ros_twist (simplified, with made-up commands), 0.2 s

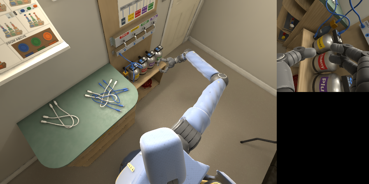R 644 -787 804, 50 75 -43, 74 -11 67, 31, tips 0 -27 158, 15 26 161, -15 26 160. Base. Camera 154 46 1950, 32 -36 -88, -69 -72 5

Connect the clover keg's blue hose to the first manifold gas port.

twist: {linear: {x: -0.198, y: -0.032, z: -0.143}, angular: {x: -1.21, y: -0.55, z: 1.02}}
gripper: {position: 0.031}
thumb: {thumb_x: 0.000, thumb_y: 0.000, thumb_z: 0.000}
index: {index_x: 0.000, index_y: 0.000, index_z: 0.000}
middle: {middle_x: 0.000, middle_y: 0.000, middle_z: 0.000}
cmd_vel: {linear: {x: 0.000, y: 0.000}, angular: {z: 0.00}}
